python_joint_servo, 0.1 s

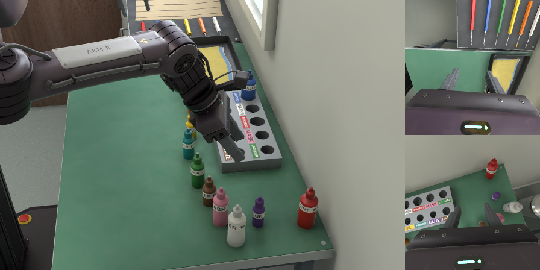R joints 52 68 -65 103 -54 -31 120, 556 -333 947, 51 -4 -86, -17 -98 -6, 52. L joints 98 86 -115 128 -66 -17 38, 372 331 951, 21 -1 -98, 98 0 21, 60. Torso joints 803. Base. Camera 383 -1126 1610, 10 78 -62, 99 -13 -1
right.servo_j([0.912, 1.187, -1.134, 1.801, -0.936, -0.541, 2.101])
right.gripper.move(0.052)
left.servo_j([1.714, 1.506, -2.013, 2.231, -1.154, -0.302, 0.664])
left.gripper.move(0.060)
torso.move(0.803)
base.move(0.000, 0.000, 0.000)

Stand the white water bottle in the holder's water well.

right.servo_j([0.934, 1.223, -1.142, 1.769, -0.989, -0.523, 2.179])
